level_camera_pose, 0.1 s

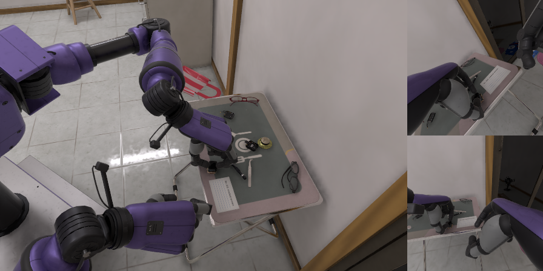R -61 757 377, 14 77 63, 98 -2 -19, 19, tips 29 50 196, 29 115 198, 11 76 130, -17 70 115, -38 68 104. L 35 820 548, 4 100 -2, -100 4 7, 10, tips 30 -57 195, 30 -106 198, 11 -79 110, -18 -76 98, -39 -73 89. Camera 844, 0 76 65, 100 0 0
R485689344514577563598498481019t500500500i500500500m500500500r500500500l500500500 L509705387504600498400504507010t500500500i500500500m500500500r500500500l500500500

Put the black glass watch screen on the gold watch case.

Rt500499500i500499500m500501500 L508706386503600497400504508000t500496498i501505498m500501501r500499500l501500500
